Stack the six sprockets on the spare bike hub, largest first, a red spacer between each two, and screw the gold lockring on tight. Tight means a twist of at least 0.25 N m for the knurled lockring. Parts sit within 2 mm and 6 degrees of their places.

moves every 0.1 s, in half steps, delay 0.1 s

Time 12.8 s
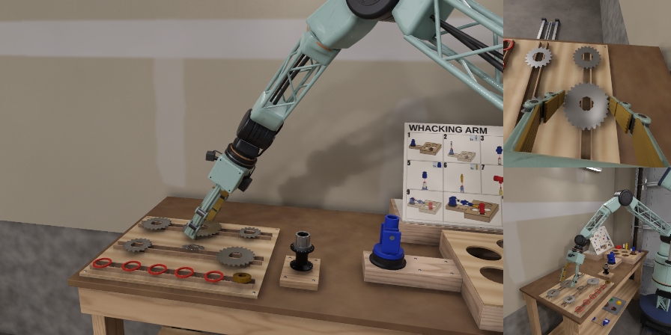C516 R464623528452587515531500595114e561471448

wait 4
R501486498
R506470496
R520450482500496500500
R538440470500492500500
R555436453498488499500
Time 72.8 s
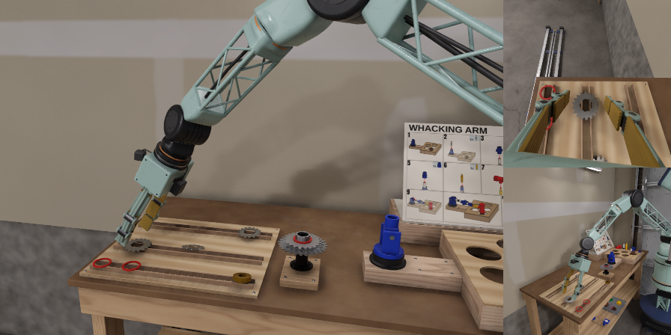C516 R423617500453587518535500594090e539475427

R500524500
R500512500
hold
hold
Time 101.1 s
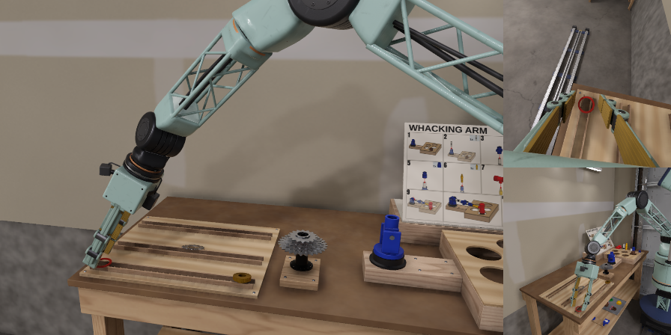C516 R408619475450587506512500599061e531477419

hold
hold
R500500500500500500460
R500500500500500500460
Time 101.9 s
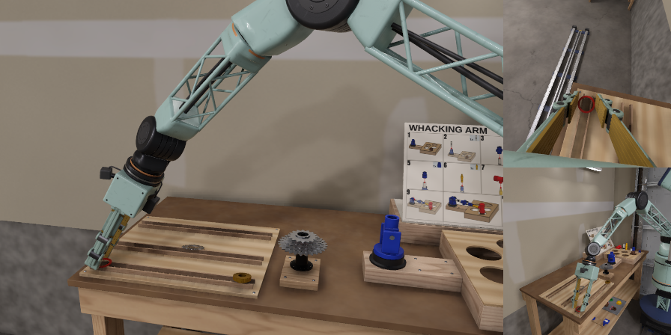C516 R408620475450586506512500599043e531477419

R500500500500500500490
R500500500500500500490
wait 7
R502488501
R508474501
R530460499
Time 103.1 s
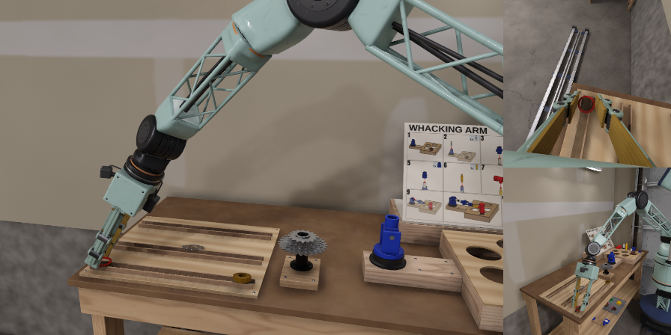C516 R409618475450586506512500599043e533476418

R553456497
R577454496
R592460496
R600466497
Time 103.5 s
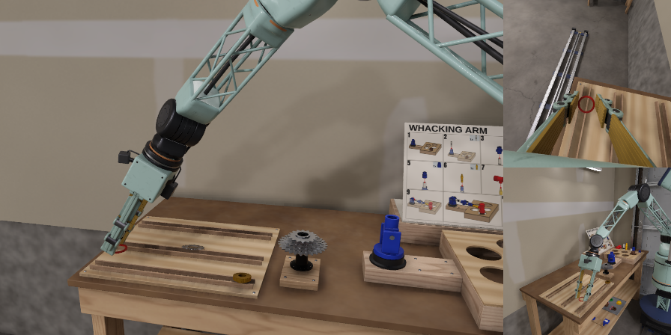C516 R424608474449585508513499599043e543461417

R603470496
R603476496
R604478494
R604480494
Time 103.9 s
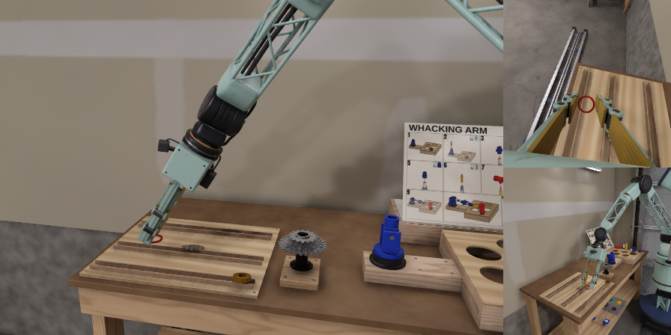C516 R447602474448585508513499599043e557447416

R604482494
R604484494
R604484494
R605484495
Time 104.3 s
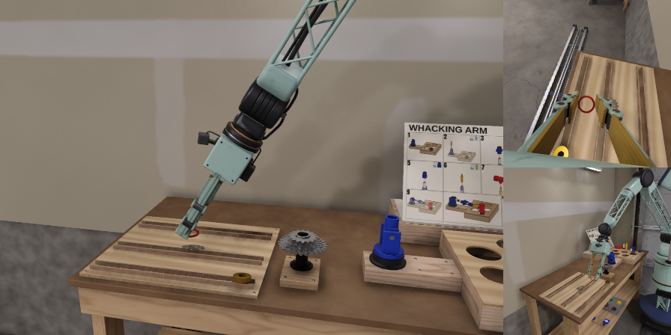C516 R469598473449585507513499599043e571437415

R605486495
R605486495
R605486495
R604488494
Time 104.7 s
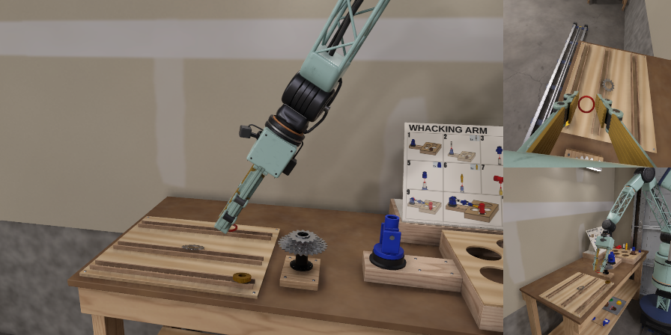C516 R492594472449586507513499599043e585428413

R604488494
R605488495
R605492495
R597500496
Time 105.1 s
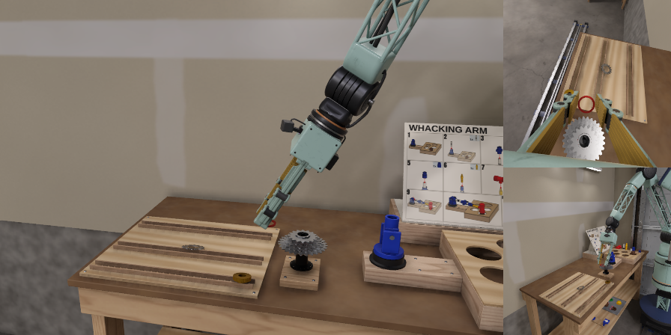C516 R515591471449586507513499599043e599422411

R586508496
R566520496
R546530497
R523532501
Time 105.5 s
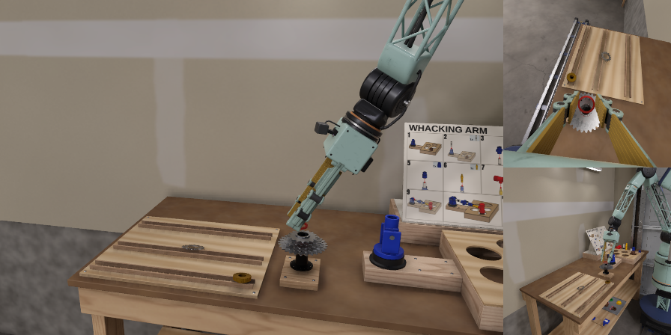C516 R530594470449586506512500599043e606420413

R507528499
R501518498
hold
R500504500
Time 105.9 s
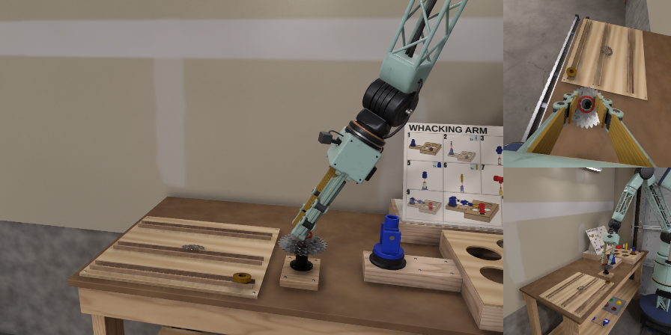C516 R531598470450586506512500599043e604422416

R499504502
hold
R498504499
R498504499
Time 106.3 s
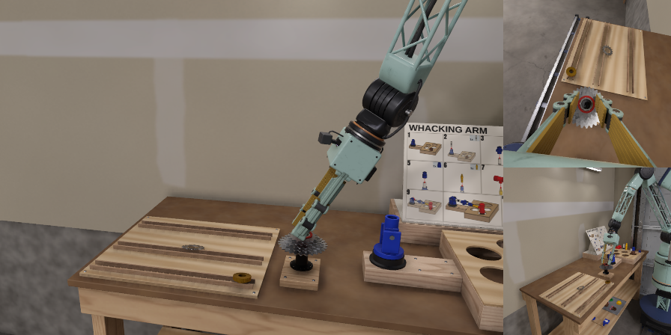C516 R531598470450586506512500599043e604422416

R500504500
hold
hold
R500502500500500500512
hold
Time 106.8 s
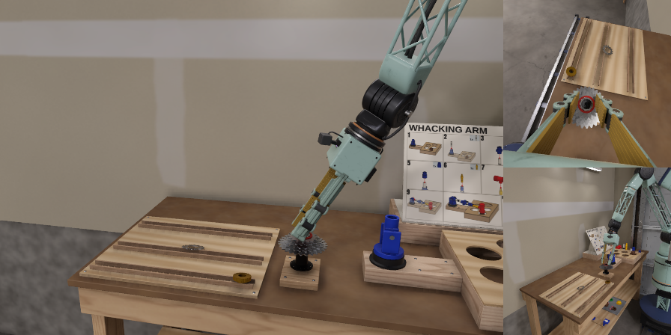C516 R531599470450586506512500599043e604422417

hold
R500502500
hold
hold
R500492500
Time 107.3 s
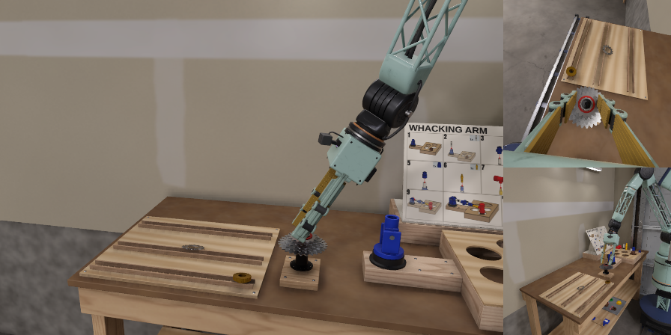C516 R531599470450586506512500599055e604422417

R497482501500498500519
R488470504500492500500
R477466510499484502500
R459472516499474502500
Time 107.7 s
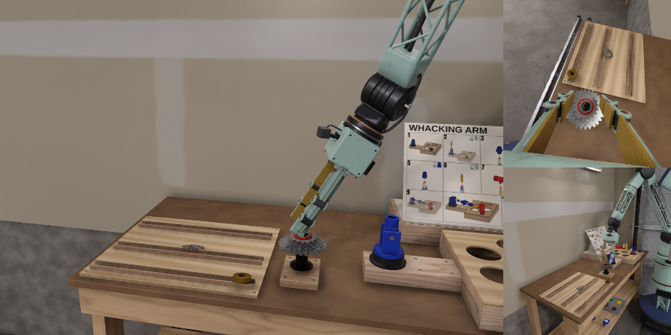C516 R528593471449586503506500600074e606421414

R444484523499468502500
R433496527499464502500
R433502527500464504500
R433506527500466506500
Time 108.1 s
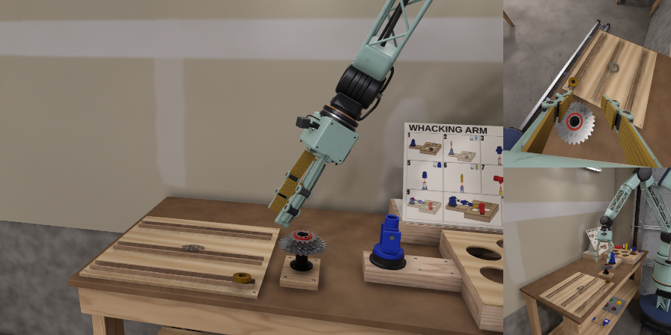C516 R515591477450586490480500598074e599427422

R433506527500466506500
R433508527500466506500
R433510527498466506500
R433510527498468506500
